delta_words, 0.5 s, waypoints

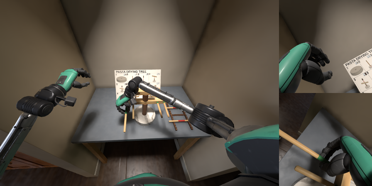R -84 482 364, 18 98 2, -98 19 -5, 9, tips 15 35 124, 24 58 125, 7 58 125, -10 43 56, -22 42 50. L -265 269 400, 20 63 75, -3 77 -63, 20, tips 15 -30 125, 21 -64 125, 4 -64 125, -12 -65 122, -28 -67 109. Base. Head -15 40. Camera 670, 0 67 74, 100 -1 0

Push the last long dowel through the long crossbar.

R up 1 tipaway 0 open 7t500497500i500504500m500503499r500500500l501499500 L right 0 open 1t500501500i500499500m500500500l500500500 B500500500
